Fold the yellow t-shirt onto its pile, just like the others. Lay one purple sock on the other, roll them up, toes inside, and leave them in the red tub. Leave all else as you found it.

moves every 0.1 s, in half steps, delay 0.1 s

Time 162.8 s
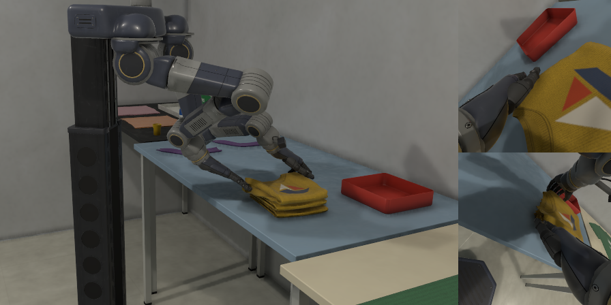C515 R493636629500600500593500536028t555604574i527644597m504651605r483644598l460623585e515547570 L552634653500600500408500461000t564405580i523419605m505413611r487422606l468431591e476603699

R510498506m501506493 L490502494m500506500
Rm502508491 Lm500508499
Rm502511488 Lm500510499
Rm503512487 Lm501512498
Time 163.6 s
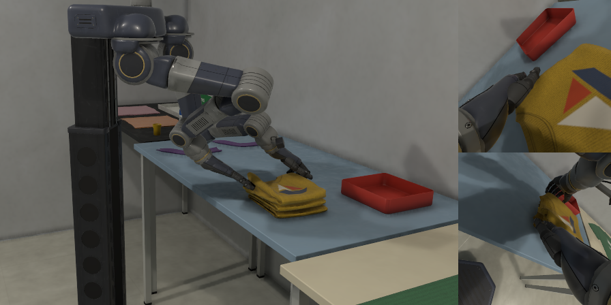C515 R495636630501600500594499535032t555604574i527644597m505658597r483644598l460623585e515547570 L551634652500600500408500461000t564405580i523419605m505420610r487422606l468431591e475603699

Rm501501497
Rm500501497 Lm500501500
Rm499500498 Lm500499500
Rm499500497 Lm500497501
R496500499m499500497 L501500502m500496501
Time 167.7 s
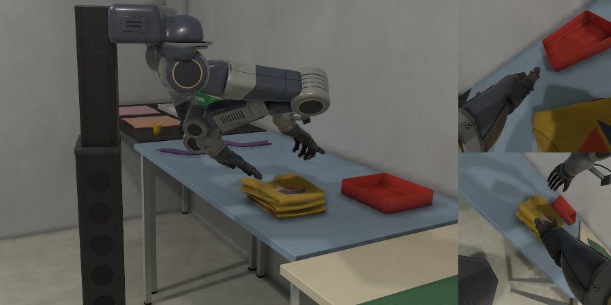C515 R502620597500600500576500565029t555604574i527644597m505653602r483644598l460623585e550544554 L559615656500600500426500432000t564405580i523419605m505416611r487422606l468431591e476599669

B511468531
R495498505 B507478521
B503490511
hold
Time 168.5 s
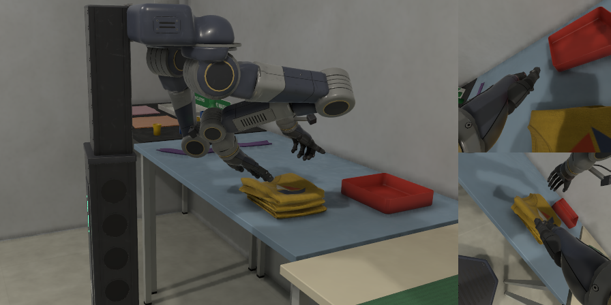C515 R508620590500600500568500573029t555604574i527644597m505653602r483644598l460623585e561544552 L560615654500600500434500425000t564405580i523419605m505416611r487422606l468431591e475599658

hold
hold
hold
Lt501500500i500500501
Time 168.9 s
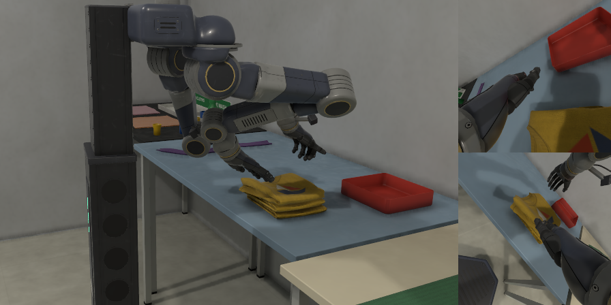C515 R509620590500600500569500573029t555604574i527644597m505653602r483644598l460623585e561544552 L560615654500600500434500425000t564405580i523419605m505416611r487422606l468431591e475599658

Lt510513509i500497509m500498502r500499501
Lt510543528i499488517m500493507r500496505l500497504
Lt489574542i498479517m499487511r501485513l502487512
Lt448591535i498476508m499482511r501480514l503473513
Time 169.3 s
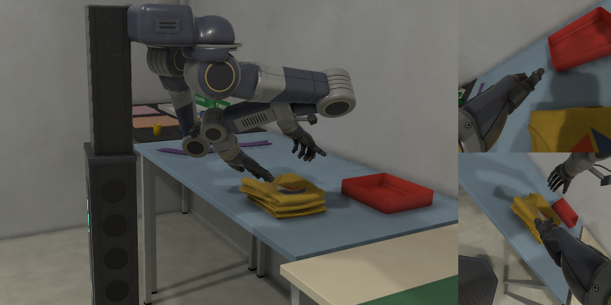C515 R509620590500600500568500573029t555604574i527644597m505653602r483644598l460623585e561544552 L560615654500600500434500425000t573418590i523414615m505413614r487421607l468431592e475599658

Lt447568519i499489503r501477509l503471507
Lm500492503l502479499
Lt487516497i500502501l502493499
Lt491506498l501497499
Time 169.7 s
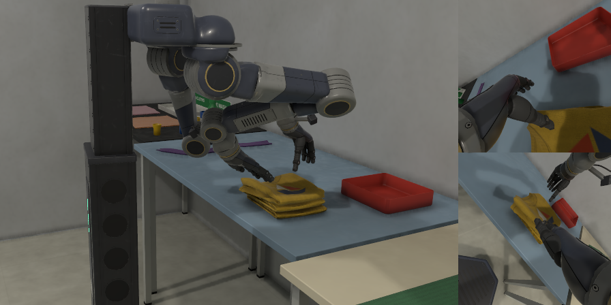C515 R509620590500600500569500573029t555604574i527644597m505653602r483644598l460623585e561544552 L560615654500600500434500425096t524506625i521394624m504395625r488395621l471398603e475599658

Rt501500500i500499500
Rt514488507i499493507m500496504r500500501
Rt523461524i497486514m500484514r501493507l501498503
Rt510432541i495471523m499475518r502486513l504493508
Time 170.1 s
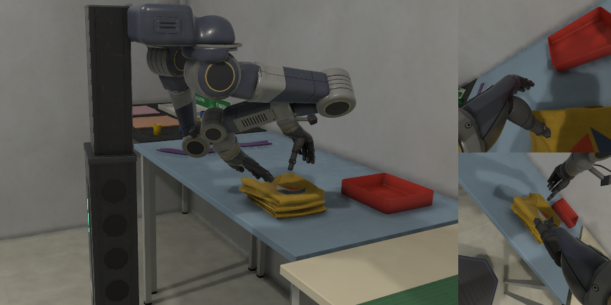C515 R509620590500600500568500573030t558602576i527642599m505653602r483645597l460623585e561544552 L560615654500600500434500425096t515512623i521394624m504394625r488393621l472397603e475599658

Rt472412544i495470520m499466518r504470520l508486514
Rt441417528m500470511r504475515l509486513
Rt451449511i499489505m500479505r502484508l507491508
Rt469474498m500489501r501489504l504496503
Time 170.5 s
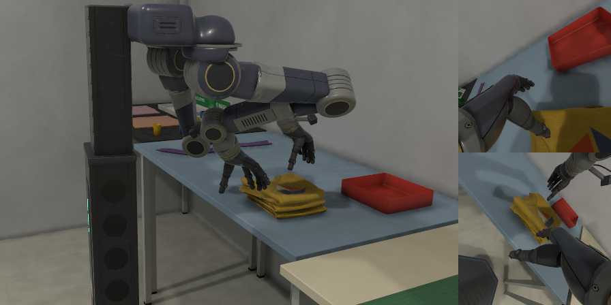C515 R509620590500600500568500573084t547514625i521610622m504617624r486618617l468611597e561544552 L560615654500600500434500425096t515512623i521394624m504394625r488393621l473397603e475599658

Rt488490497i500498501m500496500l502496503
Rt494505500i500494502m500493500r500488502l501494504 L498498499500502500500t500490501i500505501m500506500r500507500l500505503
R499498504500496500500t497514500i500488501m500487500r500486501l501490505 L498498499500506500500t500484501i500512501m500512500r500513500l500510505
R500496508500494500500t499515501i500489501m500487500r500487500l501491504 L498498499500510500500t500485501i500513501m500512500r500513500l500510505
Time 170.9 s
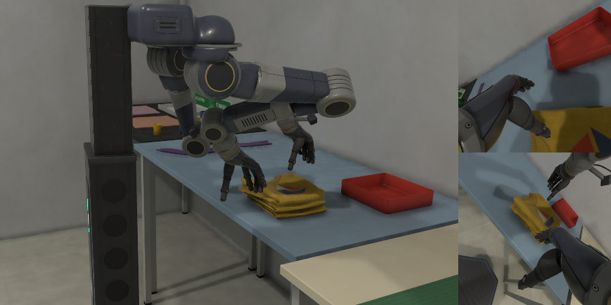C515 R509620590500600500568500573096t516490624i521605624m504605625r487606621l471604602e561544552 L560615654500600500434500425096t515510623i521396625m504395625r488395621l473398603e475599658

R501494510500492500500t499512500i500489500m500488500r500488500l501492504 L496498501500512500500t500488500i500512500m500512500r500513500l500511504
R501492512500490500500t500512500i500489500m500488500r500488500l500493503 L496500501500514500500t500487500i500511500m500512500r500513500l500511502
R502492514500490500500t500512500i500488500m500488500r500488500l500486503 L496500499500516500500t500486500i500511500m500512500r500513500l500512501
R502492514500490500500t500511500i500489500m500488500r500488500l500484501 L496498499499518498500t500488500i500511500m500512500r500512500l500511500
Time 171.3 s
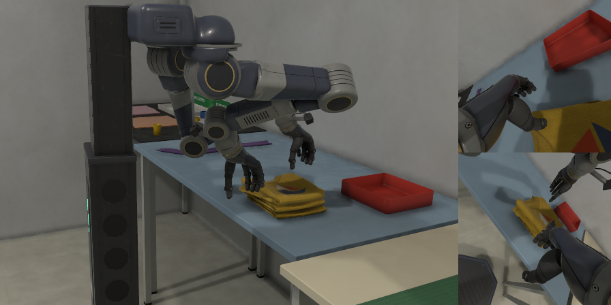C515 R509619592500600500564500577066t515508625i521590626m504589625r487589621l472593608e562541551 L560615654500600500427500432065t515492624i521412626m504411625r488412621l473413609e473599658

R502492516500488500500t500508500i500489500m500489500r500488500l500488500 L496496501499520498500t500497500i500511500m500511500r500505500l500503500
R503492518500486500500t500502500i500495500m500495500r500495500l500497499 L496498501500520500500t500498500i500505500m500505500r500505500l500504500
R503492520502484499500t500502500i500495500m500496500r500496500l500498500e503466495 L496498499500522500500t500498500i500504500m500504500r500504500
R504492522500484500500t500500499i500498500m500499500 L496498499500524500500t500496499i500502499m500501499
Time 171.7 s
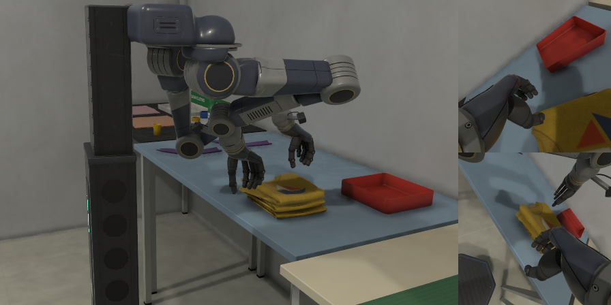C515 R510617596500600500556500583042t515519625i521576626m504575625r487576622l472577609e563536550 L559615654500600500418500443043t515482624i521425626m504425625r488423621l473421610e470600657

R504492522500484500500t500507499i500495499m500498500 L496498501500526500500t500501500i500502500m500501500r500501500l500499500
R504490522500484500500t500501500i500498500m500500501 L494498502500528500500t500498500i500503500m500501500l500500499
R505490524500482500500t500506500i500496500m500498500 L494498502500528500500t500501500i500500501e484498511
R505492526500480500500t500498500i500501500m500499500 L494498502499528498500t500496500i500501500l500501500
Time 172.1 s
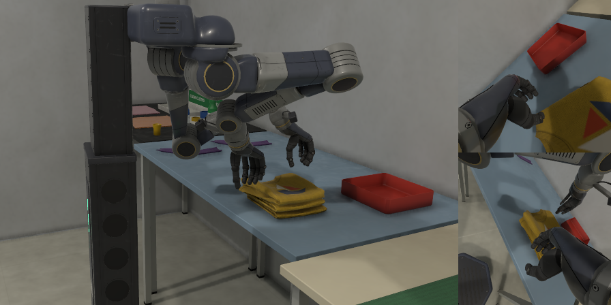C515 R511615601500600500545500589036t515522624i521572625m504574625r487574622l472576609e563529549 L558615655500600500408500461039t515481624i521427625m504426625r488426621l472423609e466601658

R505494526502480499500 L494498502499530498500t500500501i500499500r500501500
R506494528502480501500t500497500e498466494 L496498499500532500500t500500501
R506494528501480502500e497466497 L496498499500532500500t500501500
R508496527500480500500e494470502 L494500500500532500500
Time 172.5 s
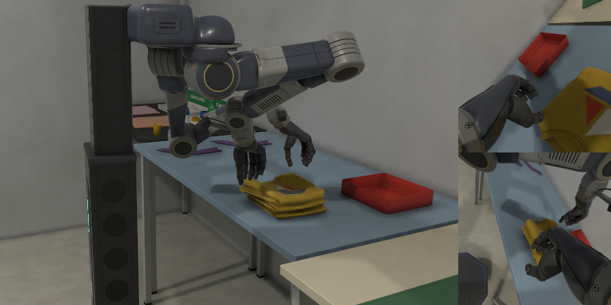C515 R513614608500600500531500595037t515521624i521573625m504573625r487574622l472576609e563522548 L558615655500600500401500484038t515479625i521427626m504426625r488426621l472424609e463600660

R506498528500480500500e495476504 L494500502500532500500
R504498530500478500500e493478506 L494498502500532500500
R506498529502478499500e492478508 L494498500500532500500
R508500529502480499500 L494500500500532500500
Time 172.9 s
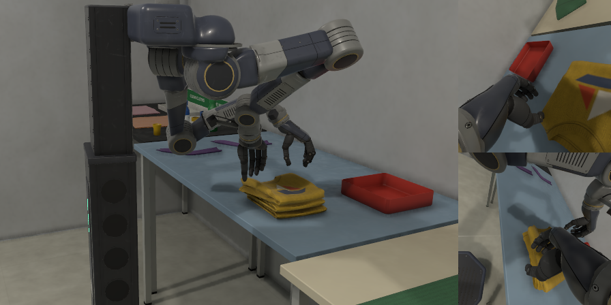C515 R514613614500600500515500599037t515520624i521573625m504573625r487574622l472576609e561516549 L557615655500600500400500509038t515479624i521427626m504426625r488426621l472424609e462598664

R506500528500480500500 L496500499500532500500
R506498528500480500500 L496500499500532500500
R506500529500480500500 L496502499500532500500
R506500529500480500500e487482520 L496504499501530498500
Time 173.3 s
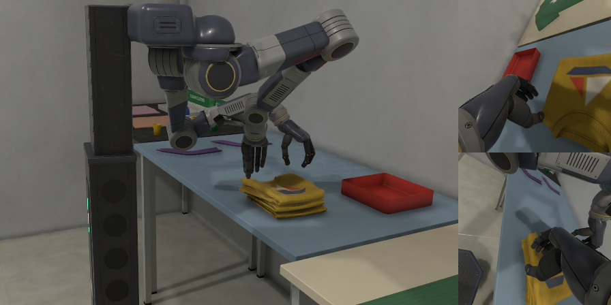C515 R516614621500600500499500600037t515520624i521573625m504573625r487574622l472576609e559511553 L556615656500600500406500534038t515479624i521427626m504426625r488426621l472424609e462596668

R505500526500480500500e486486518 L493504498501530498500
R505500524502480499500e482480524 L493502498502528499500
R505500524502482499500e474474532 L496502499502528499500
R506500523500484500500e470474535 L496504499502526499500
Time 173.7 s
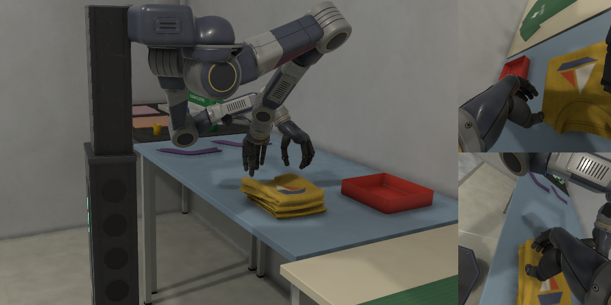C515 R518614628500600500483500599037t515520624i521573625m504573625r487574622l472576609e555506559 L555616656501600501416500555038t515479624i521427626m504426625r488426621l472424609e463594671

R505500519500484500500 L495504497500524500500
R503498520502484501500 L495504497500524500500
R503500520502486501500e482492524 L495504497501524498500e508486514
R504502513500486500500e490502517 L497504497501522498500
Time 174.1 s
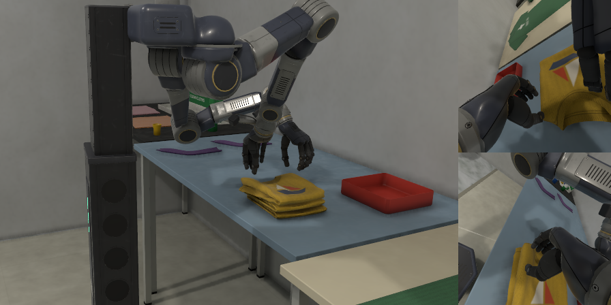C515 R519614633500600500470500596037t515520624i521573625m504573625r487574622l472576609e548501566 L554617656502600502429500570038t515479624i521427626m504426625r488426621l472424609e465591674

R503506510500488500500e499510511 L498502499502518499500
R504510507500490500500e504518507 L497502497502516499500
R504510507500490500500e504520507 L497504497501516498500
R502508508500490500500e502514506 L497502497499514498500
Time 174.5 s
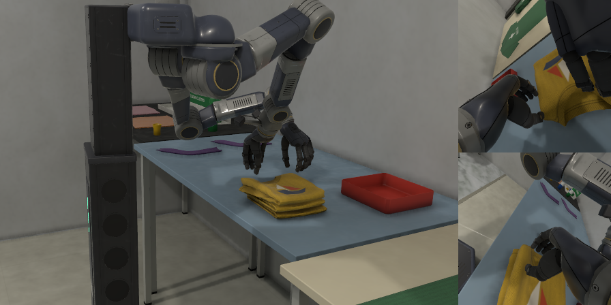C515 R520616636500600500461500592037t515520624i521573625m504573625r487574622l472576609e547503569 L554618656503600503440500580038t515479624i521427626m504426625r488426621l472424609e466589676

R502506506499492498500e502512506 L495502497500512500500
R501504504499494498500e503510503 L498500499500510500500
Re501506504
R498500499
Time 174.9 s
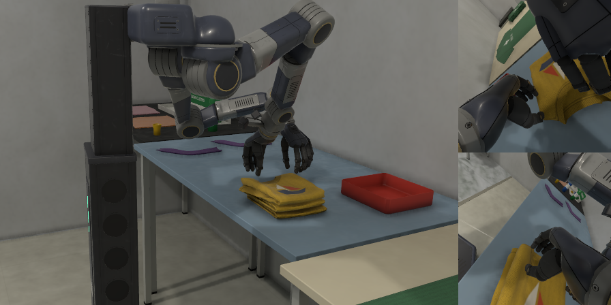C515 R521617638501600500456501590037t515520624i521573625m504573625r487574622l472576609e548505570 L554619656504600502449500586038t515479624i521427626m504426625r488426621l472424609e467588677

L497500497
hold
R499500498
R499504498 L499502498
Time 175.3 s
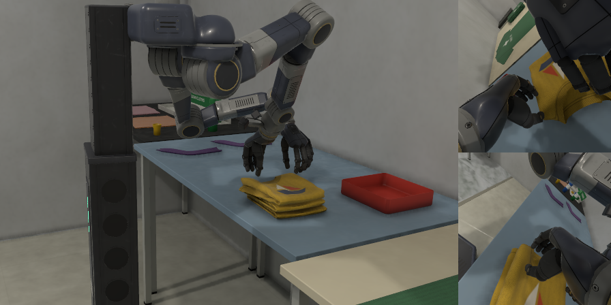C515 R521618638500600500455501589037t515520624i521573625m504573625r487574622l472576609e547505570 L553619656504600502449501586038t515479624i521427626m504426625r488426621l472424609e467588677

R499506498 L499506498
R498510499 L499508498
R498514499 L499510498
R498516499 L501512498
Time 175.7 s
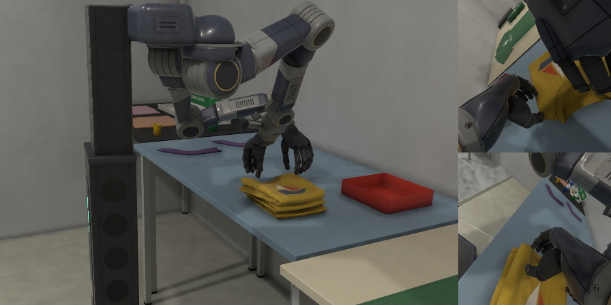C515 R521619638500600500455501589037t515520624i521573625m504573625r487574622l472576609e548507571 L554621656504600502449501586038t515479624i521427626m504426625r488426621l472424609e467588677

R498516499 L501514498
R497516497 L499514498
R497518497 L499512498
R499516498 L499512498
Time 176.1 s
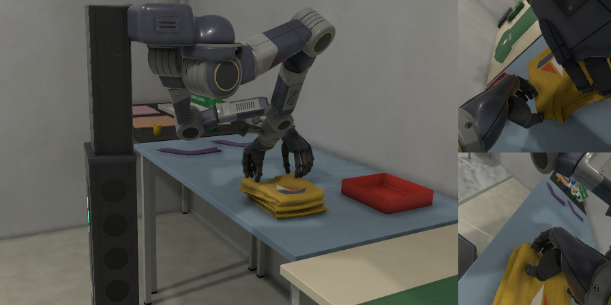C515 R520623639500600500455501589037t515520624i521573625m504573625r487574622l472576609e549511572 L554624656504600502449501586038t515479624i521427626m504426625r488426621l472424609e467589676

R499514498 L499510498
R499510498 L499508498
R498506499 L499506496
hold
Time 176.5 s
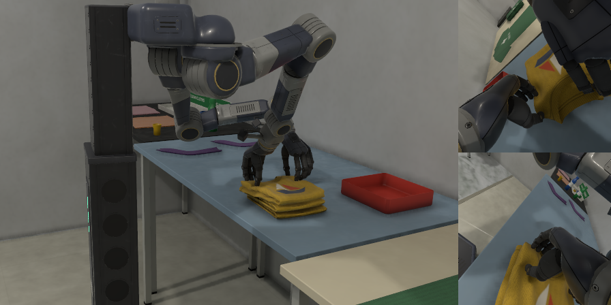C515 R521626639500600500455501589037t515520624i521573625m504573625r487574622l472576609e549514572 L554626656504600502449501586038t515479624i521427626m504426625r488426621l472424609e467590675

R499502496t500500501 L499500498
hold
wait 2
R499500496t500503500i500499500m500498500r500498500l500498500 L499498496t500498500i500502500m500502500r500501500l500501500
R500500494t500506500i500496500m500495500r500495500l500495500 L500498494t500495500i500505500m500505500r500504500l500505500
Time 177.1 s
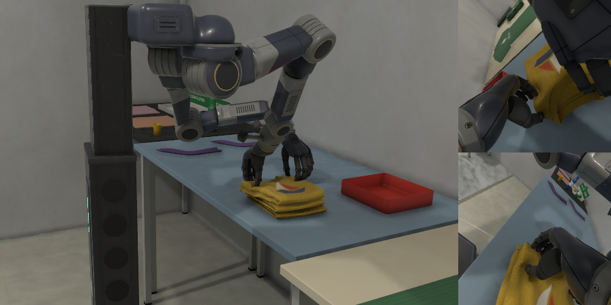C515 R521627639501600500455501589037t515521625i521573625m504573625r487574622l472576609e550514572 L554627656504600502449501586038t515479624i521427625m504426625r488426621l472424609e467590675

R502500493l500495500 L502500493i500505500
R502500493t501506500i500496500m500495500r500495500l500495500 L502500493t500495500i500505500m500505500r500504500l500505500
R500500494t500506499i500496500m500495500r500495500l500495500 L502500493t500496500i500506500m500505500r500504500l500505500
R500500494t500506499i500496500m500495500r500495500l500495500 L500500494t500496500m500505500r500504500l500505500
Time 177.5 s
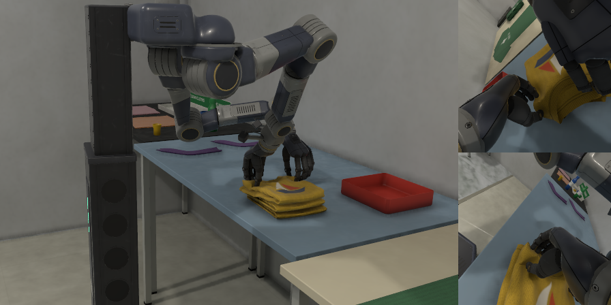C515 R521627638501600500455501589028t515526625i521570625m504568625r487569622l472571609e550514571 L555627655504600502449501586028t515475624i521432626m504431625r488430621l472429609e467590675

R502500493t500505500i500496500m500495500r500495500l500495500 L500500494t500496500i500506500m500505500r500504500l500505500
R502500493i500495500m500494500r500495500l501495500 L500500494t500495500i500506500m500505500r500504500l500505500
R500500494t500504500i500495500m500494500r500495500l501495500 L502500493t500495500i500506500m499505500r500504500l500505500
R502500493t500506500i500495500m500494500r500495500l500495500 L502500493t500495500i500507500m499505500r500504500l500506500
